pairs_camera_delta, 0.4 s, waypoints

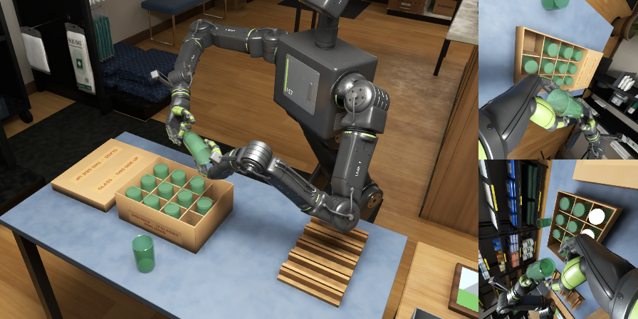R -167 -86 1304, 49 53 -69, -52 81 25, 43, tips 15 7 125, 15 86 125, 6 44 74, -10 40 66, -22 39 60. L -102 -19 1220, -51 -52 68, 32 -85 -42, 48, tips 15 -15 124, 24 -79 125, 6 -76 125, -10 -42 56, -22 -42 51. Base. Camera 981, 3 -80 -60

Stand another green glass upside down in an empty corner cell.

R: position x=+13 y=+13 z=-19 rotation rx=+0.2 ry=-0.7 rz=-0.2 grip=-1 thumb thumb_x=+0 thumb_y=+0 thumb_z=+0 index index_x=+0 index_y=+0 index_z=+0 middle middle_x=+0 middle_y=+0 middle_z=+0 ring ring_x=+0 ring_y=+0 ring_z=-1 little little_x=+0 little_y=+0 little_z=+0 | L: position x=+1 y=-1 z=+0 rotation rx=-0.1 ry=+0.1 rz=+0.1 grip=-15 thumb thumb_x=+1 thumb_y=-25 thumb_z=-5 index index_x=-2 index_y=+15 index_z=-3 middle middle_x=+0 middle_y=+13 middle_z=-4 ring ring_x=+0 ring_y=+0 ring_z=+1 little little_x=+0 little_y=+0 little_z=+0 | base forward=+0 left=+0 turn_left=+0.0
